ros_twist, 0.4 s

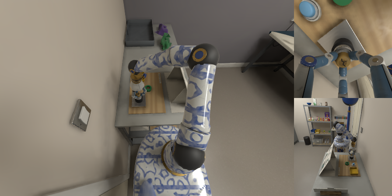R 459 215 103, 0 0 -100, -89 -46 0, 27, tips 0 -21 146, 19 11 146, -19 11 146. Base. Head 0 57. Camera 10 151 753, 54 0 -84, 0 -100 0

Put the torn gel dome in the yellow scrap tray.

twist: {linear: {x: 0.100, y: 0.003, z: 0.069}, angular: {x: 0.02, y: -0.06, z: -0.08}}
gripper: {position: 0.012}
thumb: {thumb_x: 0.000, thumb_y: 0.000, thumb_z: 0.000}
index: {index_x: 0.000, index_y: 0.000, index_z: 0.000}
middle: {middle_x: 0.000, middle_y: 0.000, middle_z: 0.000}
cmd_vel: {linear: {x: 0.000, y: 0.000}, angular: {z: 0.000}}
head: {pan: 0.00, tilt: 0.00}
